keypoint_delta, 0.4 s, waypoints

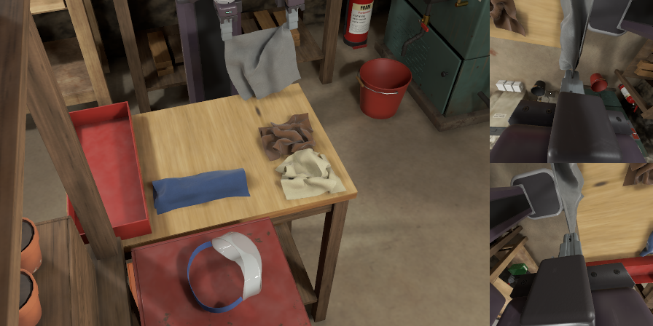R -77 846 1291, -1 100 4, 25 4 -97, 2. L 119 844 1340, 7 100 7, -25 -5 97, 2. Base. Camera 1874, -2 74 68, 100 3 0

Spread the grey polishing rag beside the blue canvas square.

R489497502499499505501500496 L489496502502500505504500496 B500500500
